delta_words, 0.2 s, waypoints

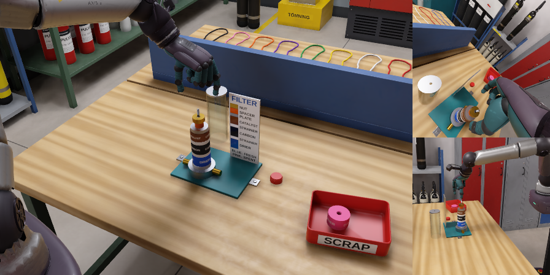R -44 520 920, 0 100 0, 97 0 -26, 48, tips 14 4 124, 15 90 125, 6 44 73, -10 40 62, -21 40 55. Base. Camera 762, -3 59 81, 100 5 0

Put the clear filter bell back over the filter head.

R right 6 up 5 away 42 ccw 31 open 1t500499500i500500500m500500500r500499501l500500502 B500500500
